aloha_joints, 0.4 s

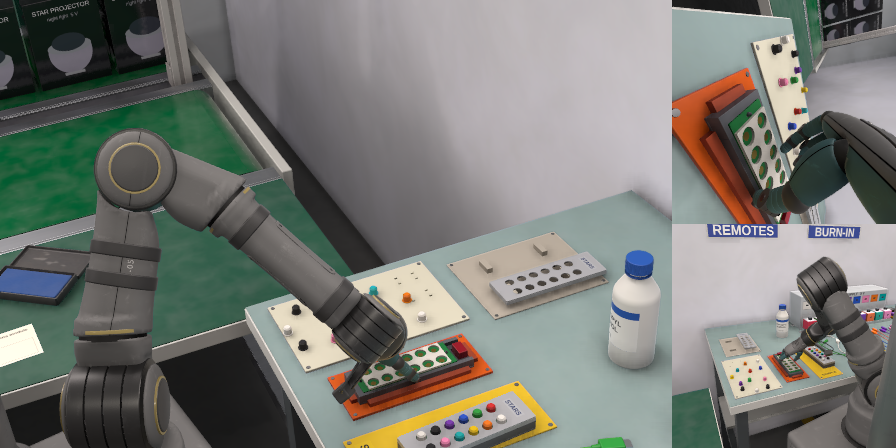R joints 124 -34 100 133 96 72 -172, 441 1 26, 51 -8 -85, 19 98 2, 32, tips 13 9 104, 13 70 106, 6 36 62. Torso joints 494. Base. Camera -159 -921 965, 41 73 -55, 84 -53 -8
[2.172, -0.599, 1.744, 2.327, 1.679, 1.250, -2.997, 0.40, 0.013, 0.009, 0.104, 0.013, 0.070, 0.106, 0.006, 0.036, 0.062, 0.494, 0.000, 0.000, 0.000]

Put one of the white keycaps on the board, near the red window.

[2.091, -0.583, 1.673, 2.280, 1.619, 1.227, -2.840, 0.40, 0.013, 0.009, 0.104, 0.013, 0.070, 0.106, 0.006, 0.036, 0.061, 0.494, 0.000, 0.000, 0.000]
